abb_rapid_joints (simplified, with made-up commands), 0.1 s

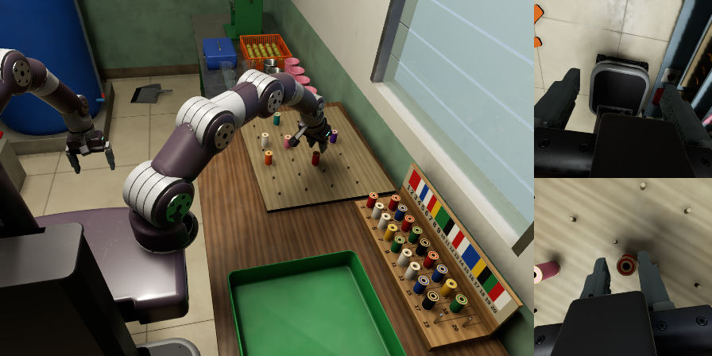R joints 51 56 21 50 1 28 0, 456 -673 97, 27 -32 -91, -77 -63 0, 34. L joints -17 55 10 80 0 36 17, 515 51 55, 0 0 -100, 0 -100 0, 94. Torso joints 774. Base. Camera -461 -263 862, 71 -18 -68, -21 -98 5
T_ROB_R: MoveAbsJ [50.8,56.3,21.2,49.5,0.5,28.3,-0.5], v10, fine, tool0;
T_ROB_R: g_MoveTo 34.3;
T_ROB_L: MoveAbsJ [-16.8,54.6,9.7,79.9,0.0,35.8,16.7], v10, fine, tool0;
T_ROB_L: g_MoveTo 94.0;
Set_torso [773.8];
Set_base [0.0,0.0,0.0];

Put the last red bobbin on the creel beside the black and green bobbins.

T_ROB_R: MoveAbsJ [50.9,56.5,21.3,49.5,0.6,28.0,-0.5], v20, fine, tool0;
